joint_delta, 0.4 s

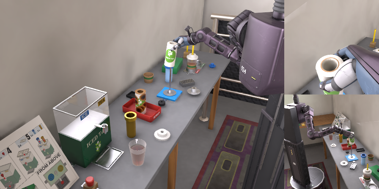R joints -37 27 74 102 45 -49 65, 186 -659 307, 77 -12 -62, -15 -99 0, 51, tips 13 9 105, 18 72 106, 3 74 105, -11 72 102, -23 69 92. Torso joints 763. Base. Camera 587 699 845, -14 -85 -51, -98 18 -2

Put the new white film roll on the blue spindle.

R508507462483441486502485t501516498i500494500m500490499r500499500l500501500 B500500500
